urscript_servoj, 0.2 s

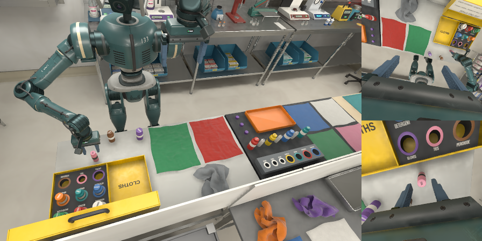R joints 44 54 -56 108 62 -90 46, 425 -268 105, 4 -1 -100, -1 -100 1, 49. L joints 143 5 -124 41 -37 115 -149, 480 115 620, 0 0 -100, 0 -100 0, 110. Torso joints 490. Base. Camera 962 -88 961, -57 28 -77, 30 95 13
servoj([0.7646, 0.9386, -0.9857, 1.8830, 1.0824, -1.5775, 0.8096]) # right
rq_move(141) # right
servoj([2.4913, 0.0954, -2.1557, 0.7081, -0.6486, 2.0090, -2.5977]) # left
rq_move(0) # left
set_torso([0.490])
set_base([0.000, 0.000, 0.0000])

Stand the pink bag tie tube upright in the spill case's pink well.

servoj([0.7507, 0.9335, -0.9928, 1.8702, 1.0675, -1.5580, 0.8052]) # right
